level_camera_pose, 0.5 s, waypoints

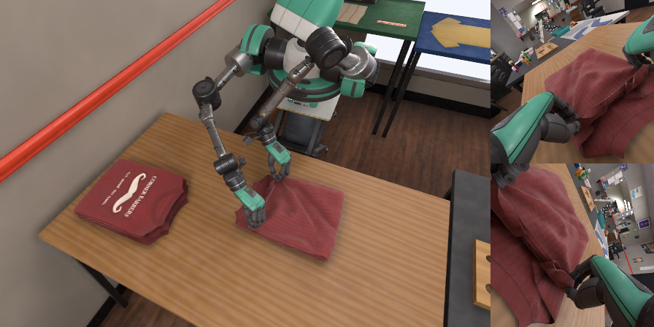R -2 905 557, -12 92 -38, 93 -4 -37, 0, tips 15 43 122, 21 58 126, 4 58 126, -12 52 122, -28 54 109. L 93 902 753, -8 98 -18, -82 4 57, 0, tips 19 -44 123, 22 -59 127, 4 -56 126, -12 -49 122, -28 -51 109. Base. Camera 1746, -2 74 67, 100 3 0
R500726389488592462593496463000t500500500i500500500m500500500r500500500l500500500 L523726438492598482418504557000t500500500i500500500m500500500r500500500l500500500 B500500500

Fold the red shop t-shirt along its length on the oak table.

R497728391495591459593489466000t502511496i499490497m500495498 L522728439492598482418504558000t498489496i499513496m501505498
